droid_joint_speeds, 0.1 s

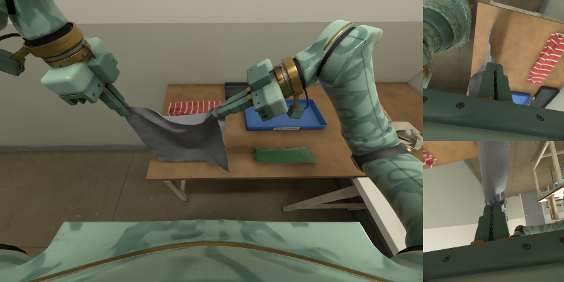R joints 56 33 -34 130 117 -95 15, 375 -29 306, 2 81 -59, -100 -1 -5, 3. L joints 95 54 -62 128 151 -130 33, 371 201 311, 4 -12 -99, 100 0 4, 2. Torso joints 324. Base. Head 0 58. Camera 140 0 546, 53 0 -85, 0 -100 0

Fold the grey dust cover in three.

[-0.06, 0.03, 0.06, 0.05, 0.01, 0.05, -0.03, 0.97, 0.02, 0.01, 0.00, 0.00, 0.02, -0.01, 0.00, 0.99, 0.000, 0.000, 0.000, 0.00, 0.00, 0.00]
